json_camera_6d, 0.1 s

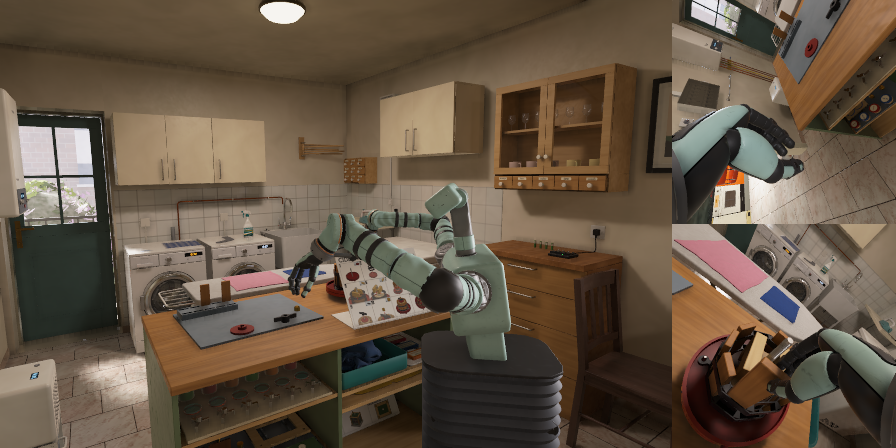R 116 135 1958, -12 99 8, -43 -13 90, 7, tips 13 31 104, 17 50 105, 3 50 105. L -93 177 1048, -25 96 -13, 71 9 -70, 15, tips 13 -26 105, 17 -54 105, 4 -53 105. Base. Camera 1474, -1 -99 -12
{"right": {"position": [0.116, 0.135, 1.958], "rotation": [-0.897, -0.068, -0.438, -0.427, -0.127, 0.895], "gripper": 0.007, "thumb": [0.013, 0.031, 0.104], "index": [0.017, 0.050, 0.105], "middle": [0.003, 0.050, 0.105]}, "left": {"position": [-0.093, 0.177, 1.048], "rotation": [0.656, 0.264, 0.707, 0.713, 0.088, -0.695], "gripper": 0.015, "thumb": [0.013, -0.026, 0.105], "index": [0.017, -0.054, 0.105], "middle": [0.004, -0.053, 0.105]}, "base": [0.000, 0.000, 0.000]}

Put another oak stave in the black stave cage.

{"right": {"position": [0.116, 0.140, 1.958], "rotation": [-0.897, -0.067, -0.436, -0.426, -0.126, 0.896], "gripper": 0.000, "thumb": [0.014, 0.043, 0.100], "index": [0.017, 0.043, 0.102], "middle": [0.004, 0.046, 0.103]}, "left": {"position": [-0.093, 0.177, 1.048], "rotation": [0.656, 0.264, 0.707, 0.713, 0.088, -0.695], "gripper": 0.015, "thumb": [0.013, -0.025, 0.104], "index": [0.017, -0.054, 0.105], "middle": [0.004, -0.053, 0.105]}, "base": [0.000, 0.000, 0.000]}
